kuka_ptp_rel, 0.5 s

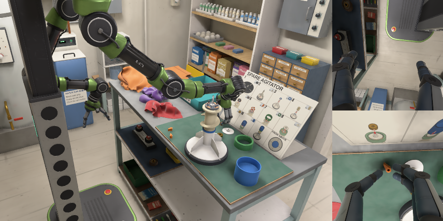R joints 10 42 46 36 -96 78, 689 -271 900, 0 -6 -100, 6 -100 6, 21, tips 0 -19 146, 12 19 146, -12 18 147. L joints 0 -39 116 0 -111 0, 152 220 774, 10 0 -99, -99 0 -10, 126, tips 0 75 145, 12 -74 147, -12 -74 147. Torso joints 689. Base. Camera -192 -1144 1645, 45 74 -50, 86 -50 3

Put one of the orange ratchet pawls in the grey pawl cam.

R: PTP_REL {A1 -0.12, A2 0.59, A3 -1.82, A4 -0.40, A5 1.15, A6 -0.60}
R: GRIP(12.9)
R: SET_thumb({thumb_x 0.0, thumb_y 4.9, thumb_z -0.2})
R: SET_index({index_x 0.0, index_y -3.9, index_z -0.6})
R: SET_middle({middle_x 0.0, middle_y -5.2, middle_z -0.2})
L: PTP_REL {A1 -0.08, A2 0.09, A3 -0.03, A4 0.04, A5 -0.09, A6 0.09}
